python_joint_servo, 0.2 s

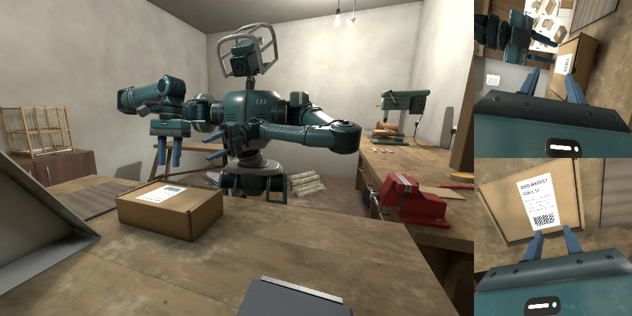R joints 101 39 -90 102 -89 93 -105, 484 -159 147, 17 -4 -98, -21 -98 0, 40. L joints 77 23 -93 137 1 -77 0, 390 -73 170, 76 -60 -24, -25 6 -97, 50. Torso joints 327. Base. Camera 1036 167 298, -95 -22 -23, -22 98 -1
right.servo_j([1.770, 0.686, -1.572, 1.784, -1.562, 1.615, -1.839])
right.gripper.move(0.040)
left.servo_j([1.352, 0.410, -1.622, 2.400, 0.022, -1.340, -0.002])
left.gripper.move(0.050)
torso.move(0.327)
base.move(0.000, 0.000, 0.000)

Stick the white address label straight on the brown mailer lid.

right.servo_j([1.819, 0.774, -1.537, 1.884, -1.505, 1.674, -1.825])
right.gripper.move(0.056)
left.servo_j([1.371, 0.414, -1.595, 2.447, 0.059, -1.383, -0.009])
left.gripper.move(0.059)
